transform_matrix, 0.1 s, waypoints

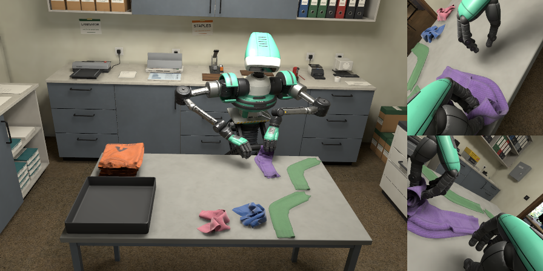R 492 -220 55, 28 25 -93, 68 63 38, 21, tips 15 29 124, 21 65 125, 4 65 125, -13 65 122, -28 68 110. L 435 -64 55, -9 7 -99, -77 63 12, 4, tips 17 -40 123, 21 -60 126, 5 -58 125, -13 -53 121, -27 -55 109. Base. Camera 2092 -903 1012, -87 23 -44, 25 97 3
right matrix: -0.677 0.680 0.281 0.492 0.736 0.629 0.253 -0.220 -0.005 0.378 -0.926 0.055; gripper: 0.021; thumb: 0.015 0.029 0.124; index: 0.021 0.065 0.125; middle: 0.004 0.065 0.125; ring: -0.013 0.065 0.122; little: -0.028 0.068 0.110
left matrix: -0.635 -0.766 -0.094 0.435 -0.772 0.632 0.068 -0.064 0.008 0.116 -0.993 0.055; gripper: 0.004; thumb: 0.017 -0.040 0.123; index: 0.021 -0.060 0.126; middle: 0.005 -0.058 0.125; ring: -0.013 -0.053 0.121; little: -0.027 -0.055 0.109
base: 0.000 0.000 0.000

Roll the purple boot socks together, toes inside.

right matrix: -0.677 0.680 0.281 0.493 0.736 0.628 0.253 -0.221 -0.004 0.378 -0.926 0.055; thumb: 0.015 0.030 0.124; middle: 0.004 0.065 0.126; little: -0.028 0.068 0.109
left matrix: -0.634 -0.736 -0.236 0.440 -0.773 0.606 0.186 -0.071 0.006 0.301 -0.954 0.052; gripper: 0.000; thumb: 0.019 -0.067 0.110; index: 0.020 -0.043 0.119; middle: 0.005 -0.049 0.121; ring: -0.013 -0.052 0.122; little: -0.027 -0.056 0.109
base: 0.001 0.000 0.000
